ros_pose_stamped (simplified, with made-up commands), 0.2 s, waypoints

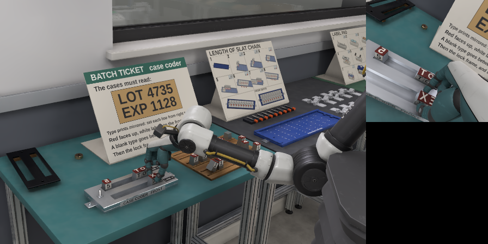R 570 -261 41, 14 16 -98, 76 -64 0, 12, tips 15 28 124, 15 65 125, 7 45 63, -10 43 56, -22 42 51. Base. Camera 335 744 637, 14 -91 -38, -98 -18 5
pose: {position: {x: 0.5703, y: -0.2605, z: 0.0413}, orientation: {x: -0.902, y: -0.419, z: -0.095, w: 0.043}}
gripper: {position: 0.0122}
thumb: {thumb_x: 0.0153, thumb_y: 0.0279, thumb_z: 0.1240}
index: {index_x: 0.0149, index_y: 0.0651, index_z: 0.1254}
middle: {middle_x: 0.0069, middle_y: 0.0449, middle_z: 0.0629}
ring: {ring_x: -0.0105, ring_y: 0.0431, ring_z: 0.0557}
little: {little_x: -0.0219, little_y: 0.0416, little_z: 0.0509}
base: {forward: 0.0000, left: 0.0000, turn_left: 0.000}

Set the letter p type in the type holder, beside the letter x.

pose: {position: {x: 0.5702, y: -0.2606, z: 0.0447}, orientation: {x: -0.902, y: -0.419, z: -0.096, w: 0.043}}
gripper: {position: 0.0123}
thumb: {thumb_x: 0.0154, thumb_y: 0.0275, thumb_z: 0.1241}
index: {index_x: 0.0150, index_y: 0.0665, index_z: 0.1254}
middle: {middle_x: 0.0064, middle_y: 0.0432, middle_z: 0.0687}
ring: {ring_x: -0.0105, ring_y: 0.0414, ring_z: 0.0616}
little: {little_x: -0.0214, little_y: 0.0399, little_z: 0.0558}
base: {forward: 0.0000, left: -0.0001, turn_left: 0.001}
